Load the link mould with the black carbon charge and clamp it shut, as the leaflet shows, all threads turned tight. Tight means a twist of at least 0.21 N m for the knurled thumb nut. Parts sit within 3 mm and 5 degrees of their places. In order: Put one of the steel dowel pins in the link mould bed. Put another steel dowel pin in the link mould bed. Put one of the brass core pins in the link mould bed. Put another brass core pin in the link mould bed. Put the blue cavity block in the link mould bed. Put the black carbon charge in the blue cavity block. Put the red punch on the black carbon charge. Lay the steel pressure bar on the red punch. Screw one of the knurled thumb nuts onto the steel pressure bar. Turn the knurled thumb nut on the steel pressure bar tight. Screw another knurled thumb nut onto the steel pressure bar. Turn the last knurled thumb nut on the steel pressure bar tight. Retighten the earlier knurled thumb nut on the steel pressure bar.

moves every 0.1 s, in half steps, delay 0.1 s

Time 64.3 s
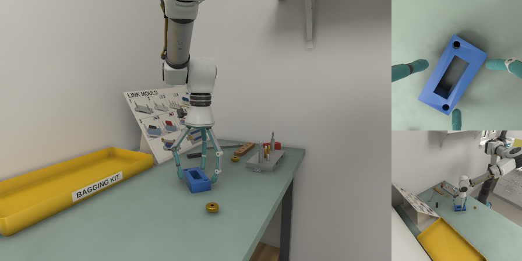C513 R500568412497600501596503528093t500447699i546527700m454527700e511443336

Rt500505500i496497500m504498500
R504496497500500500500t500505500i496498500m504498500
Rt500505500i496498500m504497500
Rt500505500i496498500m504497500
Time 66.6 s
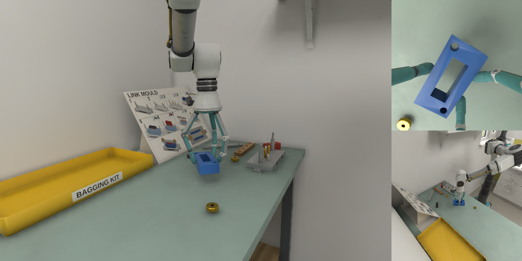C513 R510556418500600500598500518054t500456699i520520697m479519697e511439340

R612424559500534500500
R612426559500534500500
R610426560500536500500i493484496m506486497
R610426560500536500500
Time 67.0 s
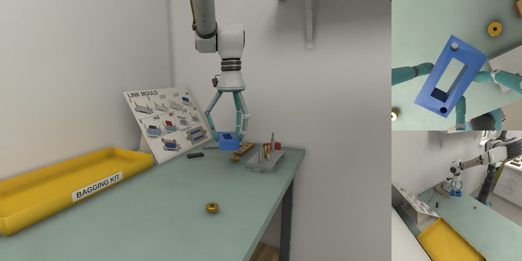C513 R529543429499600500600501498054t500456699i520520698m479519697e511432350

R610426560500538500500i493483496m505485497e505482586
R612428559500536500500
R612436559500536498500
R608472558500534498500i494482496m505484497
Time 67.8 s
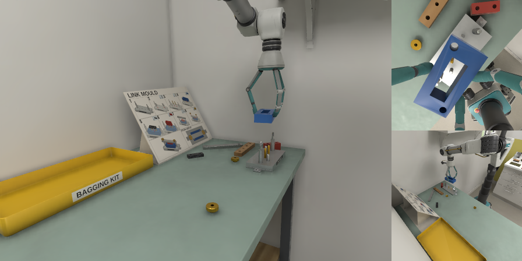C513 R564532449500600499590500456054t500456699i520519697m479518698e513431382

R504614497502518500500
R501588496m503484497
R502560498
R504530497i496482497
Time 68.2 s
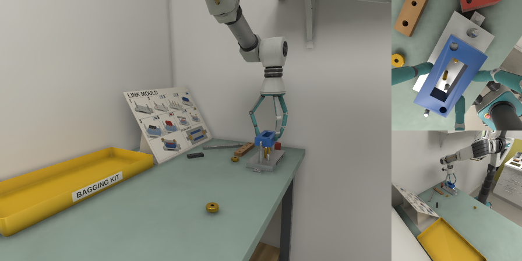C513 R566552450500600499584500446054t500455699i521519698m479518698e515437391

hold
hold
hold
R502494500i497482497m502485498
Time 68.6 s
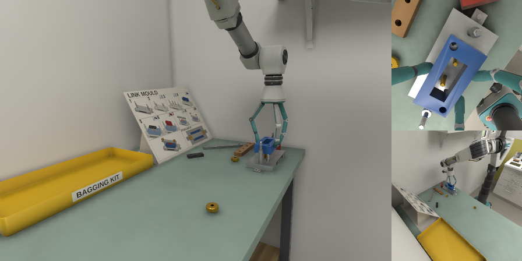C513 R566557450500600500584500446054t500455699i521518698m478518698e515438392

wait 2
R502496500
R502498500i498481497m501484498
R502502500
R502506500
R502508500
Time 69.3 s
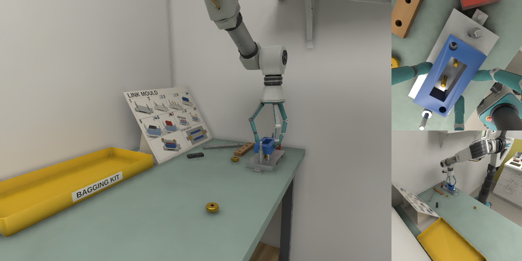C513 R566557450500600500584500446054t500454699i521517698m478517698e515438393

R502510500
R502510498m500484498
R502512500
R502510500
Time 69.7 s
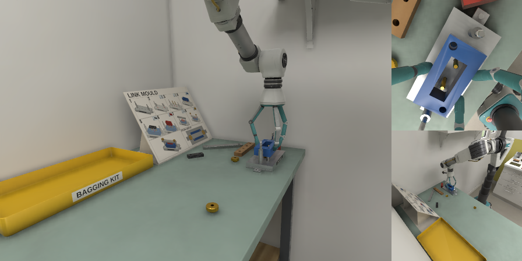C513 R566560450500600499584500446054t500455699i521517698m478517698e515439394

R502510500
R502510500
R502510500
R502510500
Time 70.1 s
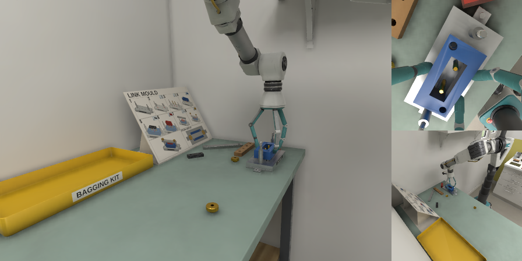C513 R566562450500600500584500446054t500455699i521517698m478517698e516440395

R502508500
R502504500
hold
hold
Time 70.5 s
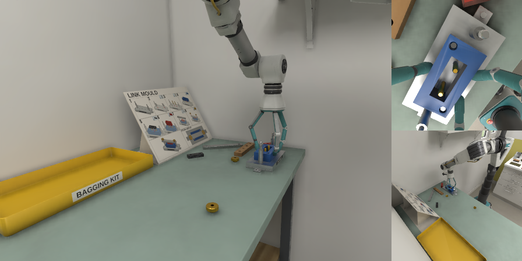C513 R566564450500600499584500446054t500455699i521518698m478517698e516440396

R502498500t500521497i496486498m500488499
Rt500509499i499494499m500494499
Rt500499500i501500500m499500500
Rt500499500i501500500m499500500
Rt500498500i502500500m498500500
Rt500498500i503500500m497500500
Rt500496500i506501500m494501500
Rt500491500i519506501m481507501
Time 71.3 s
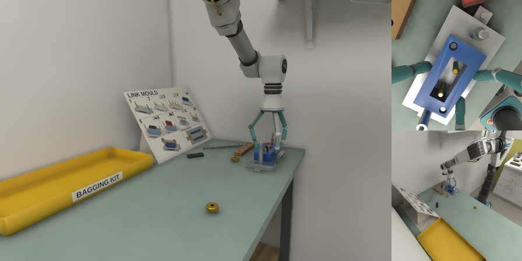C513 R566564450500600500584500446060t500451699i523520698m476520698e516440396

Rt500493500i524508501m476508501
Rt500497500i517505501m483505501
Rt500502501i505501501m495501501
Rt500504501m502499501
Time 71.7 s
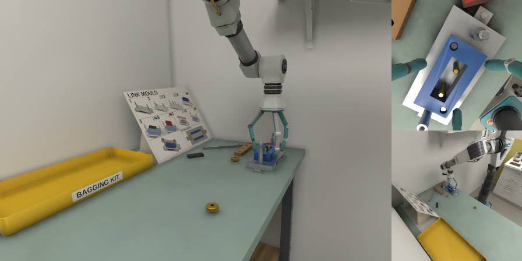C513 R565564450500600500584500446095t500444699i546527699m454527699e516440396

Rt500504500i498499500
Rt500503500m501499500
R504496499
R504478497500498500500
R502456498500494502500
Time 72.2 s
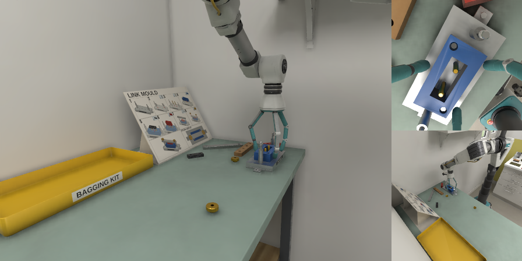C513 R566564450500600500584500446088t500449700i544525699m456525700e516440396

R496430499502478502500
R488414502505458503500e491470463
R469420510507440505500
R450436515509430506500
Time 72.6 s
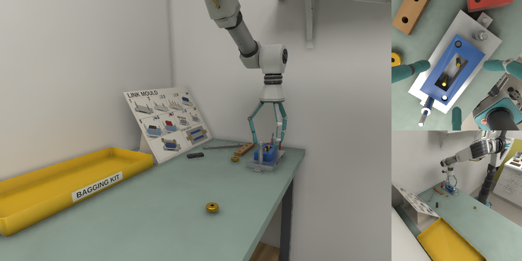C513 R565554451499600501590501456088t500449700i544525699m456525699e515437391

R434462520511424506500
R427486521513422504500
R427504521515420503500
R429514523517418503500
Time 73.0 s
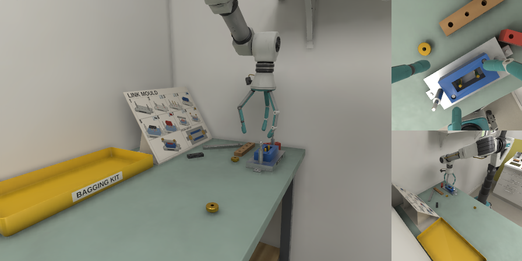C513 R554546454494600506600506499088t500449700i544525699m456525699e513433384

R433518522516418501500
R434520520518418501500
R434518520520418498500
R434518520520418498500
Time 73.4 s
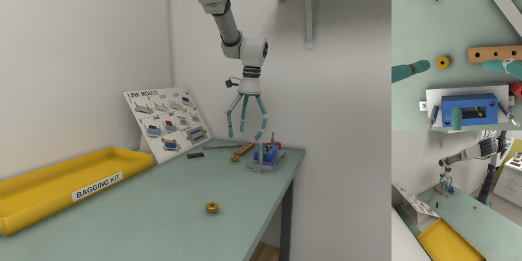C513 R541549458489599511588504547088t500449700i544525699m456525699e512433380

R434518520522418496500
R434520520522418496500
R432520520523420494500
R431520520523422494500e496522499
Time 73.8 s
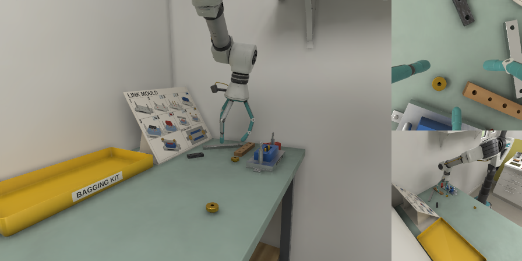C513 R528553462484597517554494584088t500449700i544525699m456525699e511435378

R427520523525422493500e496524499
R425522523525424493500e496526503
R423522524525428492500
R421522526525436492500
